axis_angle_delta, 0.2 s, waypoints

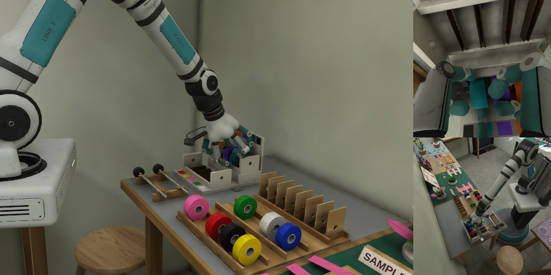R 596 266 66, 43 16 -89, 58 70 41, 57, tips 0 -28 143, 25 -8 109, 16 22 109, -31 44 147, -26 -9 108. Base. Camera 300 -808 448, 19 94 -28, 98 -18 4

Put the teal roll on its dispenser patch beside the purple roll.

position: 0.0 0.0 0.0; rotation: 0.11 0.90 -0.42 0.1; gripper: 6.3; thumb: 0.0 -0.6 0.2; index: 0.0 0.0 0.0; middle: 0.0 -0.1 0.0; ring: -0.3 0.3 0.0; little: 0.0 0.0 0.0
